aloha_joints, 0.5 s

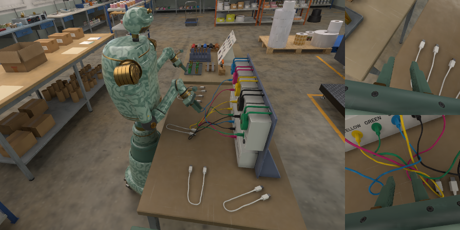R joints 13 0 -49 119 14 -126 93, 404 -47 970, 66 -14 -74, -19 -98 2, 32. L joints -15 11 56 139 79 -113 25, 280 492 1014, 63 15 -76, 25 -97 1, 32. Torso joints 409. Base. Camera 388 -1086 1674, -12 80 -58, 99 11 -5
[-0.265, 0.185, 0.974, 2.420, 1.385, -1.980, 0.429, 0.29, 0.228, 0.003, -0.859, 2.077, 0.246, -2.194, 1.619, 0.29, 0.409, 0.000, 0.000, 0.000]

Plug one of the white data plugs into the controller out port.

[-0.266, 0.184, 0.974, 2.420, 1.385, -1.980, 0.429, 0.29, 0.228, 0.003, -0.859, 2.078, 0.246, -2.194, 1.619, 0.29, 0.409, -0.005, 0.101, 0.122]
